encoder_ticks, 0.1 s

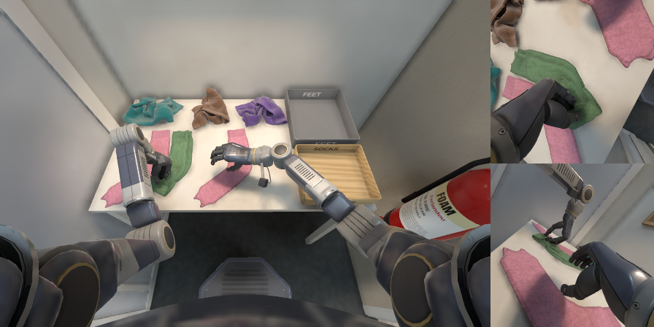R joints 21 32 -64 59 107 -45 -91, 494 89 865, 12 56 -82, 17 80 57, 50, tips 15 14 125, 21 79 126, 4 79 125, -13 80 122, -27 82 110. L joints 10 25 11 75 1 -95 -51, 451 322 832, -43 26 -86, -74 45 50, 6, tips 15 -35 124, 21 -55 125, 4 -56 126, -12 -56 122, -27 -60 110. Torso joints 661. Base. Head 0 58. Camera 103 1 1508, 53 0 -85, 0 -100 0
2292,2413,1322,2725,3263,1532,1015,50,15,14,125,21,79,126,4,79,125,-13,80,122,-27,82,110,2163,2332,2173,2899,2055,969,1463,6,15,-35,124,21,-55,125,4,-56,126,-12,-56,122,-27,-60,110,661,0,0,2048,2047,2708

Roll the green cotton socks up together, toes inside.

2292,2413,1322,2725,3263,1532,1015,50,15,14,125,21,79,126,4,80,125,-13,80,122,-27,82,110,2166,2326,2177,2906,2063,970,1458,0,15,-40,124,21,-50,125,4,-50,126,-12,-50,122,-27,-54,110,661,0,0,2048,2047,2708
